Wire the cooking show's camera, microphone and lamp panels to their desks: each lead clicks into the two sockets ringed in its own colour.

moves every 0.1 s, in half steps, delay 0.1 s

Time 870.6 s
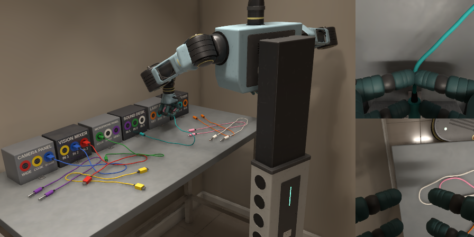C520 R602627682500600500432500427024t519480609i519520609m481520609r481480609e673553661 L486647669501600499436500423000t519506609i519494610m481488609r481512609e475578594

L470496520
L476496517
L478498515
L479498513
L479500513
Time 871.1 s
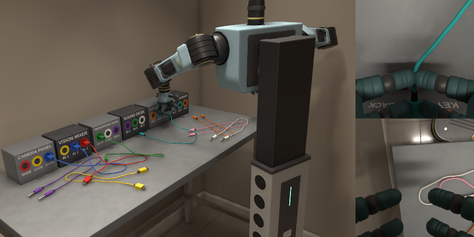C520 R602627682500600500432500427024t519480609i519520609m481520609r481480609e673553660 L481647673502600498436499424000t519506609i519494610m481489609r481511608e478577599

Lt500497498
Li500506496r500497499
Lt500496497m500504498
Li500507495r500496498
Lt500495497m500505497r500495497
Lt500495496i500508494
L498500498m500506496r500494496
L505500491t500494496i500509494m500507496r500493496
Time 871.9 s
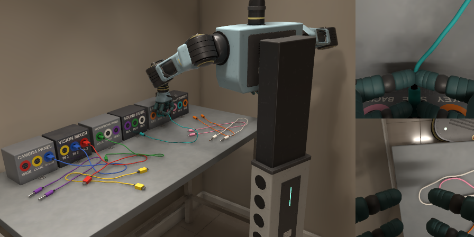C520 R602627682500600500432500427024t519480609i519520609m481520609r481480609e673554661 L479647674502600498436499423000t519506609i519494609m481490608r481510608e480576601

L514500482t500494495i500510493m500507495r500493495
L527500473i500510492m500508495r500492495
L536500465t500493494m500509494r500492494
L538500463i500511491r500491494
L530498468t500492494i500512491m500507495e486502482
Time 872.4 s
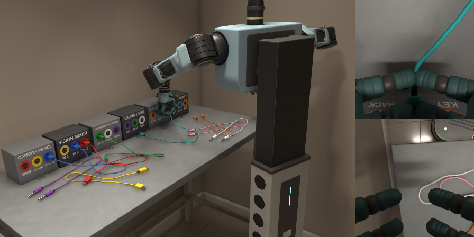C520 R602627683500600500432500427024t519480609i519520609m481520609r481480609e673553661 L482647672501600498436499423000t519506609i519494609m481492607r481507606e477577597

Li500512490m500506496
L507500489500500498500t500491494i500513490r500494496
Lt500491493i500513489m500507495r500493496
Li500514489r500493495
Lt500490492i500515488m500508494r500492494
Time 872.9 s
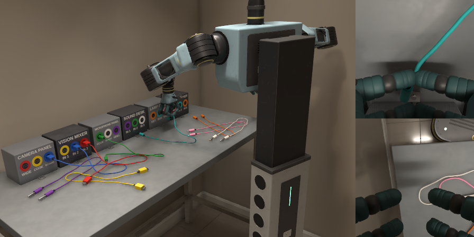C520 R602627682500600500432500427024t519480609i519520609m481520609r481480609e673553661 L486647668502600498436500423000t519506609i519494609m481494605r481505605e475578594

Li500515487
L499500490502500502500m500509493r500491494
L493504479502500504500t500489491i500516486r500491493
L489512457507500507500m500510492
L482518436509500511500t500488490i500517485r500490492
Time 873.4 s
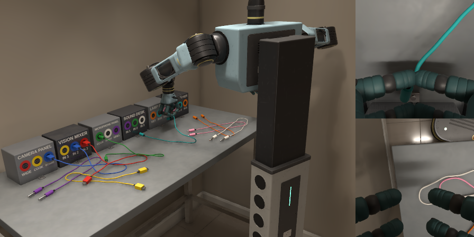C520 R602627682500600500432500427024t519480609i519520609m481520609r481480609e673553661 L486647667501600499436500423000t519506609i519495609m481494605r481505605e474578593

L487528421511500511500i500517484m500511491r500490491
L494538414509500511500i500518484r500489491
L506546419t500488490i500518483m500512490r500489490
L515552426502500504500t500488489m500512489r500488490
L519548441t500487489i500519482m500513489
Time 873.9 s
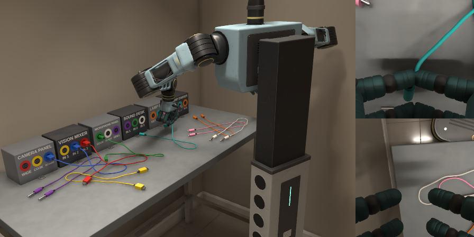C520 R602627682500600500432500427024t519480609i519520609m481520609r481480609e673553661 L484653653494600505436500423000t519505609i519495609m481495605r481505605e467581579

L515538458r500488489
L511522475t500493494i500513489m500508495r500493495
L505510487t500509504i500495502m500491506r500509506
Lt500522508i500476507m500475510r500525511
Lt500528508i500470508m500472510r500528511
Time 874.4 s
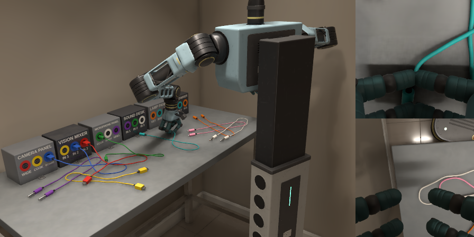C520 R602627682500600500432500427024t519480609i519520609m481520609r481480609e673553661 L487660645493600505436500423000t519506609i519495609m481494607r481506606e466583573

Lt500525505i500472506m500475508r500523507
Lt500512501i500485502
Lt500503500i500495500m500495501
hold
hold
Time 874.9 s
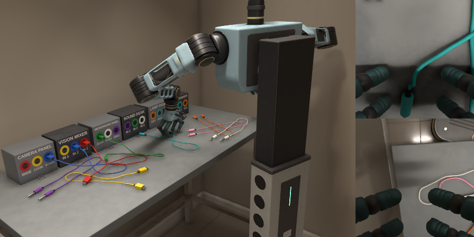C520 R602627682500600500432500427024t519480609i519520609m481520609r481480609e673553661 L487661645493600505436500423051t519534617i519466617m481466617r481533617e466584573

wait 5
L500496498
L500492498
L500488498
L500486498
L500484498
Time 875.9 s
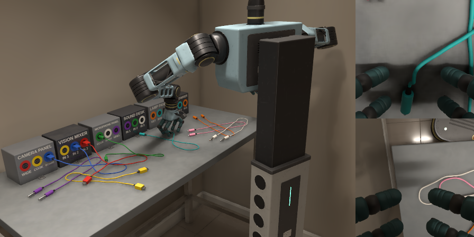C520 R602627682500600500432500427024t519480609i519520609m481520609r481480609e673553661 L487659645493600505436500423051t519534617i519467617m481466617r481533617e466583573

L500484498
L502482498
L502482498
L500478498
L500474498
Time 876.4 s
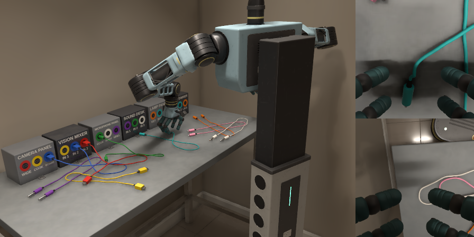C520 R602627682500600500432500427024t519480609i519520609m481520609r481480609e673553661 L487656645493600505436500423051t519534617i519467617m481466617r481533617e465582573

L500466498
L500458496
L500450496
L500444498t500495496i500505496m500505496r500495496
L500450498t500489492i500511492m500511492r500490492
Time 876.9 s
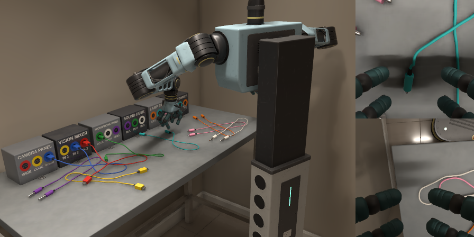C520 R602627682500600500432500427024t519480609i519520609m481520609r481480609e673553661 L487648645493600505436500423051t519534617i519467617m481466617r481533617e464580572

L500458498498500498500i500510493r500490493
L500458498495500493500t500492496i500509495m500509495r500491495e491480509
L500452498491500491500t500497498i500506497m500506497r500494497
L498452500491500489500t500498499i500503499m500503499r500497499
L500458500t500499500i500501500
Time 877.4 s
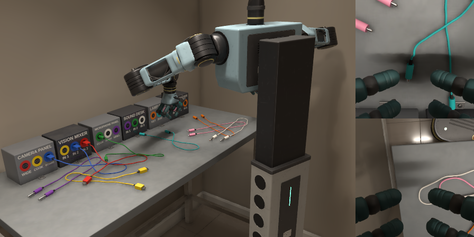C520 R602627682500600500432500427024t519480609i519520609m481520609r481480609e673553661 L487639645497600503436500423027t519522609i519479609m481478609r481522609e462576572

L500472498495500495500
hold
hold
hold
L500500498
hold
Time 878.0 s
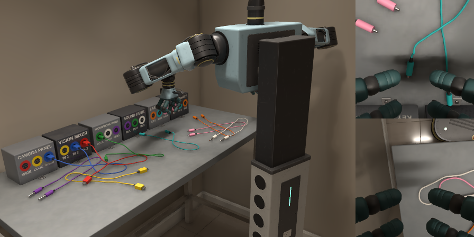C520 R602627682500600500432500427024t519480609i519520609m481520609r481480609e673553661 L487634645500600500436500423026t519521609i519479609m481479609r481521609e461574573

hold
L500516500500504500500t500499500i500501500m500501500r500499500
L502536502500510500500t500498499i500503499m500503499r500498499
L503568506502516500500t500499500i500501500m500501500r500499500
L503594508502520500500
L503608508502520500500
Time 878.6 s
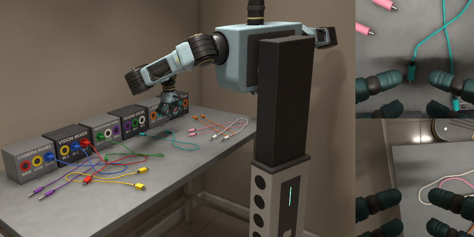C520 R602627682500600500432500427024t519480609i519520609m481520609r481480609e673553661 L487641646500600500432500427023t519520609i519480609m481480609r481520608e462576574

L502610504502516500500
L502596502
L500578498t500495500i500505500m500505500r500496500
L502554498
L500534496t500495500r500495500
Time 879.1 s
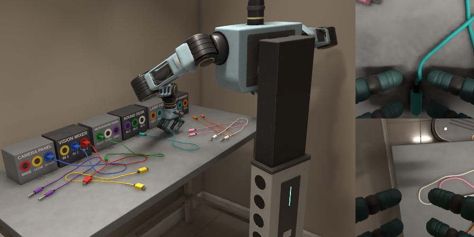C520 R602627682500600500432500427024t519480609i519520609m481520609r481480609e673553661 L487661647500600500426500433020t519518609i519482609m481482609r481519609e467583577

Lt500495500i500505500m500505500r500495500
Lt500495500i500505500m500505500
Lt500495500r500496500
Lt500496501i500504501m500499501r500501501
Lt500496500i500504500
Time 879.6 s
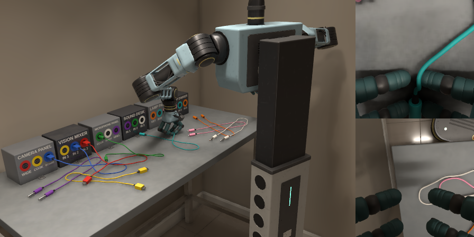C520 R602627682500600500432500427024t519480609i519520609m481520609r481480609e673553661 L488664647500600501426500433006t519510609i519489609m481487609r481514609e468585577

Lt500495500i500505500
Lt500495500i500505500m500499500
Lt500495500i500504500
Lt500495500i500505500
Lt500495500i500505500
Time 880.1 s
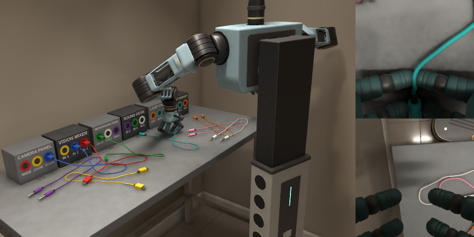C520 R602627682500600500432500427024t519480609i519520609m481520609r481480609e673553661 L488664647500600501426500433000t519505609i519493609m481486609r481514609e468585577

L500504498t500497500
Lt500496496i500507495m500507496r500493496
Lt500490490i500516485m500516488r500483487
Lt500485483i500522475m500522478r500477477
Lt500484484i500522475m500522478r500478477
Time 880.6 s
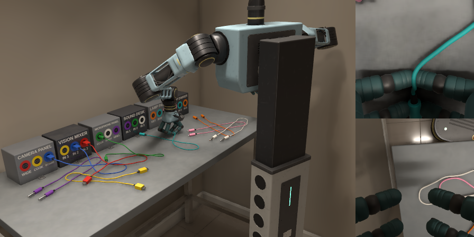C520 R602627682500600500432500427024t519480609i519520609m481520609r481480609e673554661 L488664647500600500426500433000t519504608i519494608m481489607r481512608e468585577

Lm500521480r500479479
Lt500485486
hold
L500496496
L500488496
L500468498
L500446500
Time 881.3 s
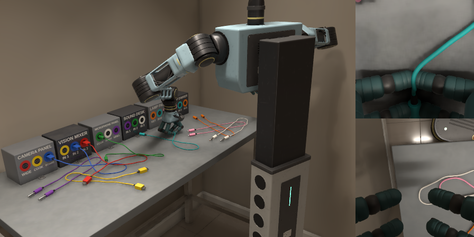C520 R602627682500600500432500427024t519480609i519520609m481520609r481480609e673553661 L488664647500600501426500433000t519503607i519494608m481489606r481511607e468585577

L503422508500496500500
L510404515500494500500e486468514
L516398534500490500500e494466533
L526406553500486498500
L526436569498484498500
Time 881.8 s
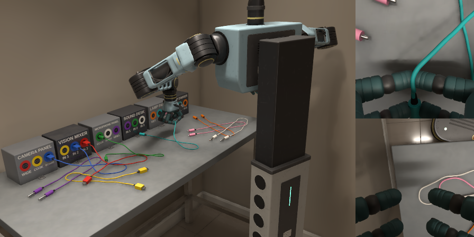C520 R602627682500600500432500427024t519480609i519520609m481520609r481480609e673553661 L489649650500600501428500431000t519503607i519494608m481489606r481511607e465580578

L519470578498482500500
L502506570500486500500
L485530556
L476538539502496500500
L477534523
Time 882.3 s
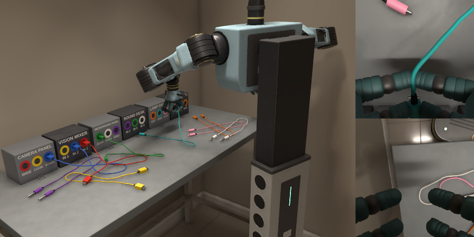C520 R602627683500600500432500427024t519480609i519520609m481520609r481480609e673553661 L491643664500600500435500424000t519503607i519494608m481489606r481511607e472578590

L483522512
L490512503
hold
hold
hold
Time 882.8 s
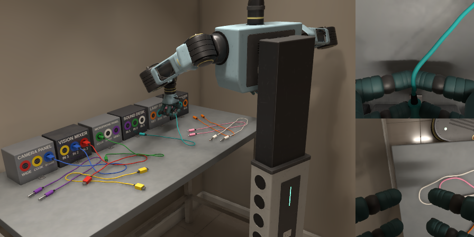C520 R602627682500600500432500427024t519480609i519520609m481520609r481480609e673553660 L488647668500600500436500423000t519503607i519494608m481489606r481511607e475579593

L492500503500504502500
L483500508500508502500
L474500515502512502500
L466502520502512502500
L468500520
L472500519
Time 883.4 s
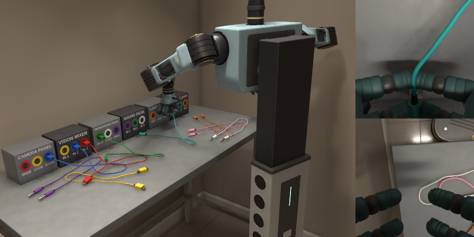C520 R602627682500600500432500427024t519480609i519520609m481520609r481480609e673553661 L485648670499600501432500427000t519503607i519494608m481489606r481511607e475578595

L476498517
L478498515
L479498513
L481498512
L483500510
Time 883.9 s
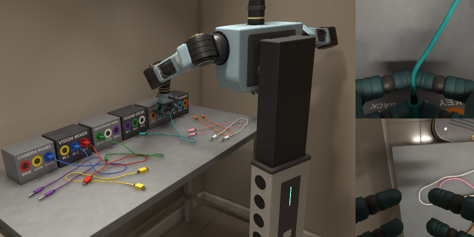C520 R602626682500600500432500427024t519480609i519520609m481520609r481480609e673553661 L480648673499600501430500428000t519503607i519494608m481489606r481511607e478577598

hold
hold
L491500505500500500500
hold
hold
R490506499500488500500 L496498500500500500500
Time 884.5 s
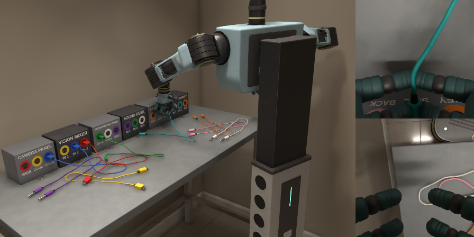C520 R602626682500600500432500427024t519480609i519520609m481520609r481480609e673554661 L480648674499600501430500428000t519503607i519494608m481490606r481511607e479577599

R483514496500472500500 L502498496t500486487i500521477m500520481r500479480
R469528492500442500500 Lt500492492i500515485m500515487r500485487
R458540489500418500500 Lt500506499i500500496m500502497r500497497
R450548484500400500500 Lt500515502i500487501m500492502r500507502
R448550482500396500500 Lt500516502i500485502m500490503r500509503
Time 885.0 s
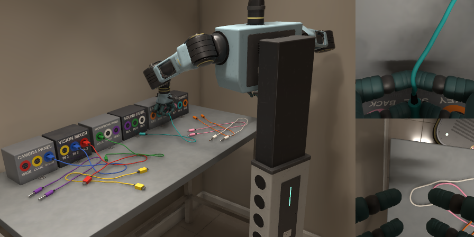C520 R598630682500600500453500412024t519480609i519520609m481520609r481480609e671559662 L480648674498600501430500428000t519505607i519494607m481489607r481512607e478577598

R456542485502412500500 Li500483502m500490502r500509502
R466530488502434500500 L502498496i500492501m500494501
R483516492502462500500 L503490494i500498500m500498500r500502500
R493506493 L507480489
L518460480m500501500r500499500
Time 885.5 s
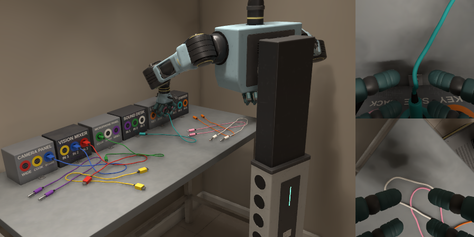C520 R590638679501600500508500400024t519480609i519520609m481520609r481480609e664569665 L480648674498600501430500428026t519520609i519479609m481479609r481521609e477577598

L528444464500502498500
L527438438498506498500e450484452
L513442408498510496500
L489456376498518498500
L465466355498524498500
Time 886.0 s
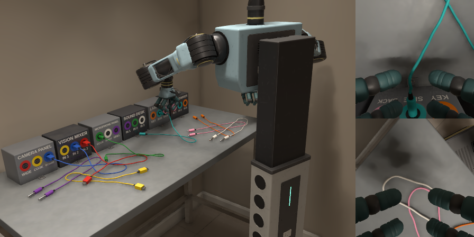C520 R590639679500600500510500400024t519480609i519520609m481520609r481480609e664570665 L484638666499600501428500430025t519521609i519480609m481480609r481520609e470575590

L449474341498528498500
L440478336496530498500
L440480334496530498500
L440478334496530498500
L440478336498530500500
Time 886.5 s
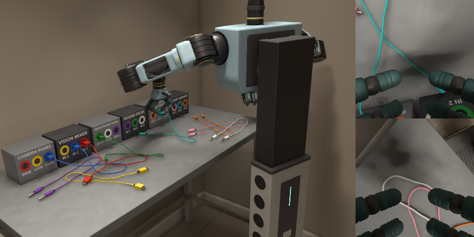C520 R590639679500600500510500400024t519480609i519520609m481520609r481480609e664570665 L475632636499600501417500444025t519521609i519480609m481480609r481520609e456570561

L440478336498530500500
L440478338498530500500
L443480344498530500500
L454482370498524498500
L466486401498518498500
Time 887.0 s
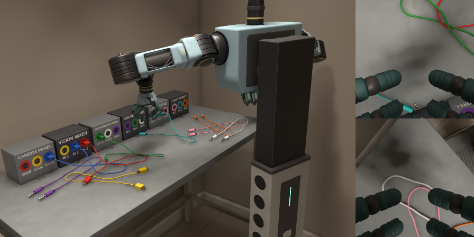C520 R590639679500600500510500400024t519480609i519520609m481520609r481480609e664570665 L463628604499600501407500463025t519521609i519480609m481480609r481520609e457554529

L481490442
L491496473498506500500
L497498490
hold
hold
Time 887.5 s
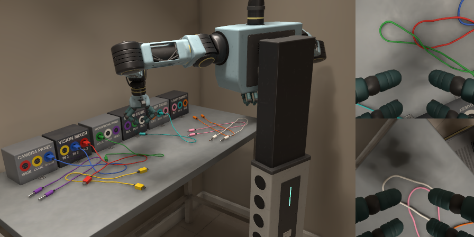C520 R590639679501600500510500400024t519480609i519520609m481520609r481480609e664570665 L459626591500600500404500471025t519521609i519480609m481480609r481520609e462545519

hold
hold
hold
R500498498 L504500500
hold
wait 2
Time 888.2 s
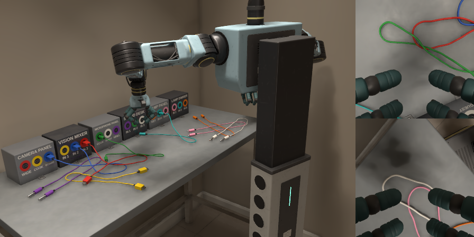C520 R590638679501600500510500400024t519480609i519520609m481520609r481480609e664570665 L459626591500600500404500471025t519521609i519480609m481480609r481520609e462545519

B500501501
B501508508
B504520521
B506534536
B507546548
B508554556
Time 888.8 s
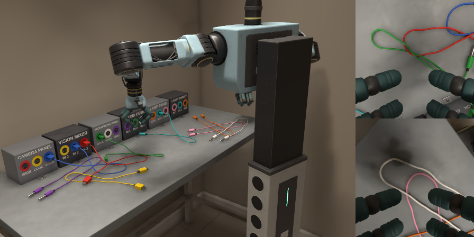C520 R579639677500600500515500401024t519480609i519520609m481520609r481480609e651570667 L453626582499600500406499466025t519521609i519480609m481480609r481520609e458545510

B509558559
B508556558
B507550553
B506540543
B505528530
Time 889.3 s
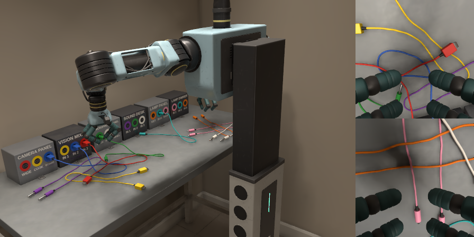C520 R530638660501600500535500406024t519480609i519520609m481520609r481480609e606570666 L425627542500600500415500447025t519521609i519480609m481480609r481520609e447545474

B502514515
hold
hold
hold
hold
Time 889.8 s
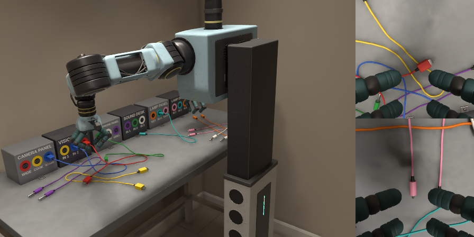C520 R519638655501600500540500408024t519480609i519520609m481520609r481480609e593569665 L421626531500600500418500443025t519521609i519480609m481480609r481520609e446545463

hold
hold
hold
hold
hold
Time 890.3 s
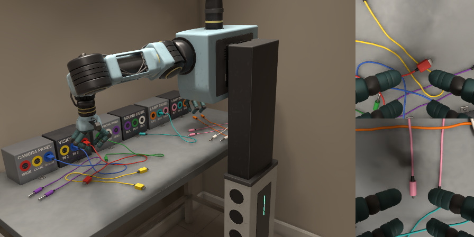C520 R518638655501600500540500408024t519480609i519520609m481520609r481480609e593570665 L421627531500600500418500443025t519521609i519480609m481480609r481520609e446545464

hold
hold
hold
R500514500
R500532502
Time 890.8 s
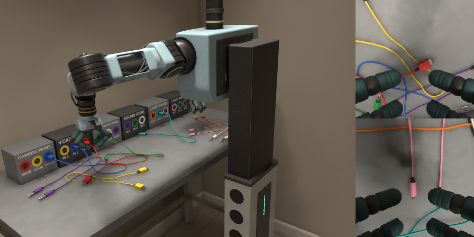C520 R519638655501600500540500408024t519480609i519520609m481520609r481480609e593570665 L421626531500600500418500443025t519521609i519480609m481480609r481520609e446545464

R500562502500498500500
R500584502500498502500
R500596500
R500594502
R502582500
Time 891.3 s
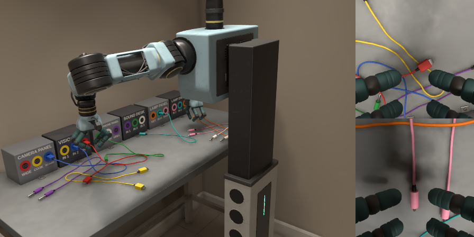C520 R518650656500600500541500409024t519480609i519520609m481520609r481480609e591575663 L421626531500600500418500443025t519521609i519480609m481480609r481520609e446545464

R502564500t500505500i500495500m500495500r500505500
R504544498
R502526500i500495500m500495500r500505500
Rt500505500i500495500m500495500r500505500
Rt500505500i500495500m500495500r500505500
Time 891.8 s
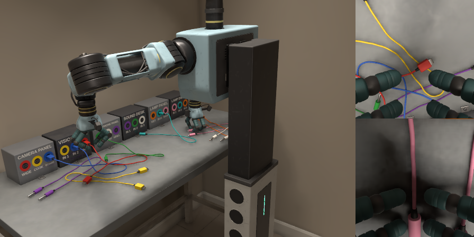C520 R518663656500600500541500409015t519485609i519516609m481516609r481484609e589580661 L421626531500600500418500443025t519521609i519480609m481480609r481520609e446545464

Ri500495500m500495500r500505500
Rt500505500i500495500m500501500r500499500
Rt500505500i500495500m500501500r500499500
Ri500495501
Rt500505500i500495500
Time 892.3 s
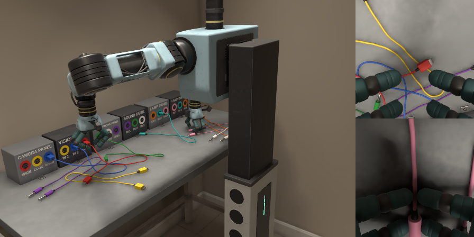C520 R518664656499600500541500409002t519492609i519509609m481513609r481486609e589580661 L421626531500600500418500443025t519521609i519480609m481480609r481520609e446545464

Rt500505500i500495500
Rt500501500i500499500m500499500r500501500
Rt500507494i500489491m500488492r500512492
Rt500512488i500481481m500480483r500520483
R502498500t500516483i500476474m500476476r500524476
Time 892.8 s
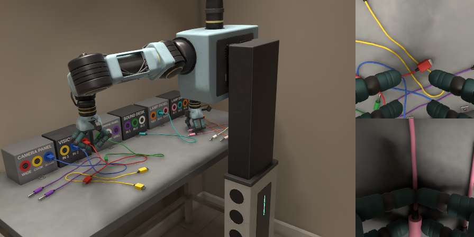C520 R518663656500600500541500409000t519493610i519508609m481513609r481487609e589580661 L421626531500600500418500443025t519521609i519480609m481480609r481520609e446545464

R504486500t500515485i500478476
R504466498t500514486i500479477r500522478
R502442498t500514487m500478478
R502418500
R500396500
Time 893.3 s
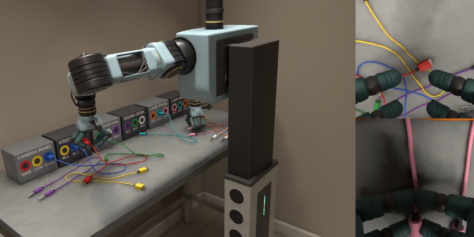C520 R518660656500600500541500409000t519495607i519505607m481511608r481489607e590578662 L421626531500600500418500443025t519521609i519480609m481480609r481520609e446545464

R501390508500508500500
R498396520500524500500
R495420543500548498500
R490450570498578498500
R487478594498604500500
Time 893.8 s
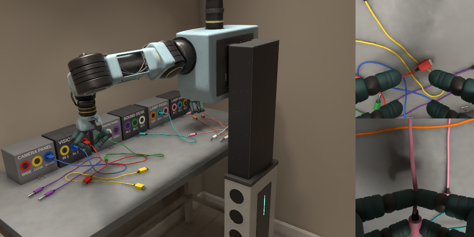C520 R518640659499600501531501405000t519495607i519505607m481511608r481489607e593570665 L421626531500600500418500443025t519521609i519480609m481480609r481520609e446545464

R485496609498620500500
R483510609500620500500
R480520603502608500500
R472532588502584500500
R464544573502554500500
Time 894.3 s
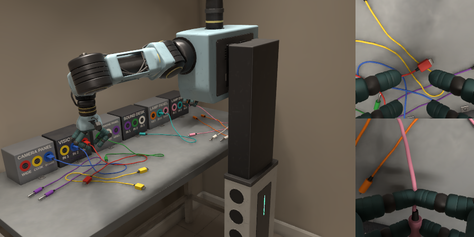C520 R514638679500600499456499410000t519495607i519505607m481511608r481489607e589573665 L421626531500600500418500443025t519521609i519480609m481480609r481520609e446545464

R464548553502528500500
R470542534
R480528518
R491514507502500502500
R496506502
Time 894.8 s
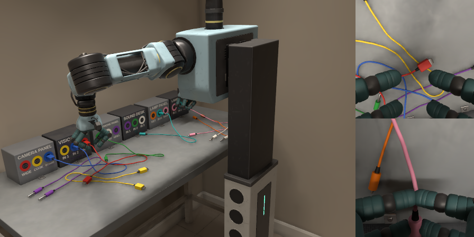C520 R508647690501600499436500423000t519495607i519505607m481511608r481489607e579579665 L421626531500600500418500443025t519521609i519480609m481480609r481520609e446545463

hold
hold
hold
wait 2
R495500505502498502500
R488500514
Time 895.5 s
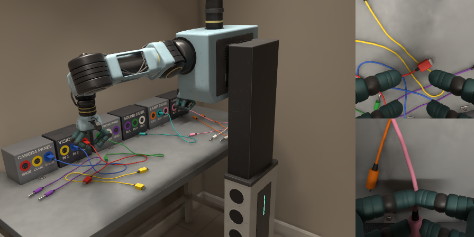C520 R507648690500600500436500423000t519495607i519505607m481511608r481489607e578580665 L421626531500600500418500443025t519521609i519480609m481480609r481520609e446545463

R477502523502496502500
R471502528502496502500
R471500526
R472500521
R476498519502500502500
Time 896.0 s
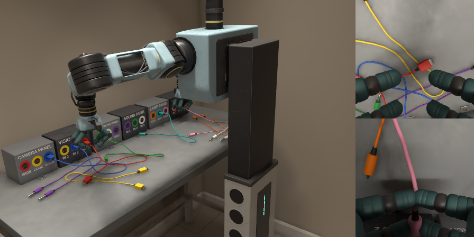C520 R502648695499600501438500422000t519495607i519505607m481511608r481489607e573581665 L421626531500600500418500443025t519521609i519480609m481480609r481520609e446545463

R480498517
R484498514
R484498516
R486500514
hold
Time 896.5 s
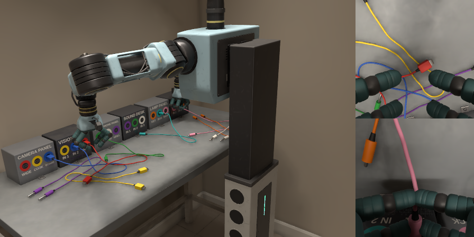C520 R500648697498600502438500422000t519495607i519505607m481511608r481489607e568581665 L422626531500600500418500443025t519521609i519480609m481480609r481520609e446545464

hold
hold
hold
R498498502r500521479
R504498498500500500500i500480478
